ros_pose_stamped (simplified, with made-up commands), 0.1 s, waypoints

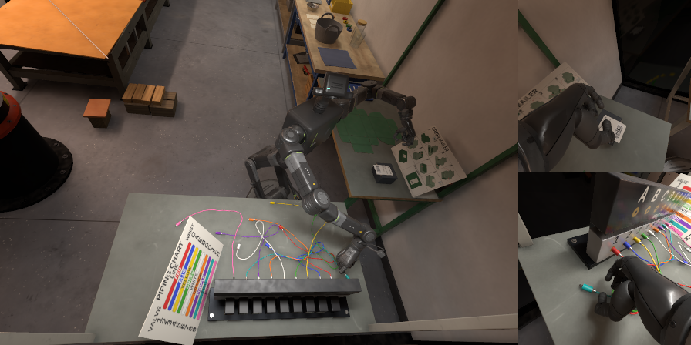R 633 -303 891, 35 -6 -93, -15 -99 0, 14, tips 17 27 106, 17 67 108, 6 43 74, -10 40 66, -22 39 60. L 374 368 1163, 7 -35 -93, -99 -17 0, 14, tips 17 -27 106, 17 -68 108, 6 -44 74, -10 -41 66, -21 -39 60. Base. Camera 426 -941 2057, -34 47 -81, 66 74 15
right_pose: {position: {x: 0.6325, y: -0.3032, z: 0.8908}, orientation: {x: 0.980, y: -0.076, z: 0.181, w: 0.015}}
right_gripper: {position: 0.0136}
right_thumb: {thumb_x: 0.0171, thumb_y: 0.0267, thumb_z: 0.1061}
right_index: {index_x: 0.0174, index_y: 0.0674, index_z: 0.1076}
right_middle: {middle_x: 0.0063, middle_y: 0.0432, middle_z: 0.0739}
right_ring: {ring_x: -0.0100, ring_y: 0.0404, ring_z: 0.0659}
right_little: {little_x: -0.0216, little_y: 0.0391, little_z: 0.0596}
left_pose: {position: {x: 0.3742, y: 0.3685, z: 1.1630}, orientation: {x: 0.752, y: -0.634, z: 0.142, w: 0.116}}
left_gripper: {position: 0.0140}
left_thumb: {thumb_x: 0.0175, thumb_y: -0.0266, thumb_z: 0.1060}
left_index: {index_x: 0.0174, index_y: -0.0676, index_z: 0.1078}
left_middle: {middle_x: 0.0060, middle_y: -0.0437, middle_z: 0.0740}
left_ring: {ring_x: -0.0099, ring_y: -0.0406, ring_z: 0.0657}
left_little: {little_x: -0.0210, little_y: -0.0393, little_z: 0.0595}
base: {forward: 0.0000, left: 0.0000, turn_left: 0.000}

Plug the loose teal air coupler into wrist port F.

right_pose: {position: {x: 0.6486, y: -0.3071, z: 0.8762}, orientation: {x: 0.980, y: -0.076, z: 0.181, w: 0.015}}
right_gripper: {position: 0.0137}
right_thumb: {thumb_x: 0.0171, thumb_y: 0.0265, thumb_z: 0.1062}
right_index: {index_x: 0.0173, index_y: 0.0675, index_z: 0.1077}
right_middle: {middle_x: 0.0063, middle_y: 0.0433, middle_z: 0.0740}
right_ring: {ring_x: -0.0100, ring_y: 0.0404, ring_z: 0.0651}
right_little: {little_x: -0.0213, little_y: 0.0393, little_z: 0.0592}
left_pose: {position: {x: 0.3741, y: 0.3683, z: 1.1631}, orientation: {x: 0.754, y: -0.631, z: 0.142, w: 0.116}}
left_gripper: {position: 0.0145}
left_thumb: {thumb_x: 0.0173, thumb_y: -0.0263, thumb_z: 0.1058}
left_index: {index_x: 0.0172, index_y: -0.0681, index_z: 0.1078}
left_middle: {middle_x: 0.0058, middle_y: -0.0439, middle_z: 0.0735}
left_ring: {ring_x: -0.0100, ring_y: -0.0405, ring_z: 0.0649}
left_little: {little_x: -0.0214, little_y: -0.0393, little_z: 0.0589}
base: {forward: -0.0002, left: 0.0000, turn_left: 0.001}
